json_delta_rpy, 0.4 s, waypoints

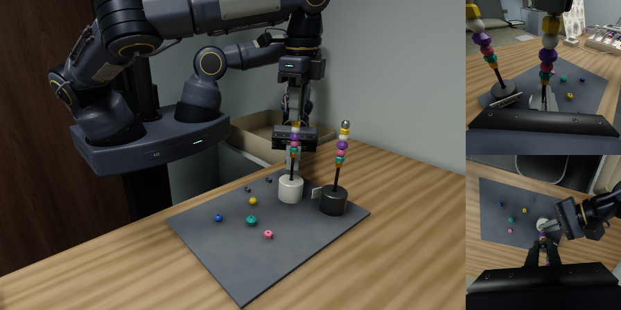R 513 107 1002, 0 0 -100, -29 96 0, 16. L 514 106 870, 56 -71 -42, -79 -62 0, 6. Base. Camera 875 -366 1189, -70 57 -44, 64 77 -2

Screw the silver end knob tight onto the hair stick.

{"right": {"position": {"x": -0.5, "y": -0.5, "z": -0.6}, "rotation": {"roll": 0.1, "pitch": 0.0, "yaw": -1.0}, "grip": 0.11}, "left": {"position": {"x": 0.1, "y": 0.1, "z": 0.0}, "rotation": {"roll": 0.1, "pitch": -0.1, "yaw": 0.0}, "grip": 0.00}, "base": {"forward": 0.1, "left": 0.0, "turn_left": 0.0}}
